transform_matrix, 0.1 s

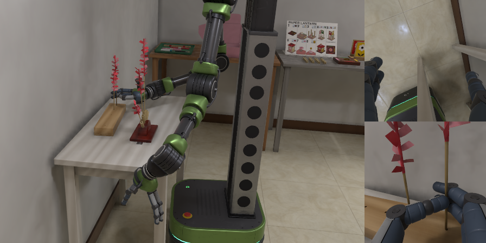R 522 1 813, 94 34 -2, 34 -94 3, 0, tips 0 22 123, 12 20 146, -12 20 146. L 325 621 613, 12 2 -99, 86 -51 9, 126, tips 0 75 145, 12 -74 147, -12 -74 147. Camera 199 1739 1381, 0 -93 -36, -100 -2 4
right matrix: 0.008 0.336 0.942 0.522 0.037 -0.941 0.335 0.001 0.999 0.032 -0.020 0.813; gripper: 0.000; thumb: 0.000 0.022 0.123; index: 0.012 0.020 0.146; middle: -0.012 0.020 0.146
left matrix: 0.500 0.858 0.117 0.325 0.863 -0.505 0.017 0.621 0.074 0.092 -0.993 0.613; gripper: 0.126; thumb: 0.000 0.075 0.145; index: 0.012 -0.074 0.147; middle: -0.012 -0.074 0.147

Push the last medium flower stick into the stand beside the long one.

right matrix: 0.008 0.335 0.942 0.523 0.037 -0.942 0.335 0.001 0.999 0.032 -0.020 0.821; thumb: 0.000 0.026 0.121; index: 0.012 0.010 0.143; middle: -0.012 0.010 0.144
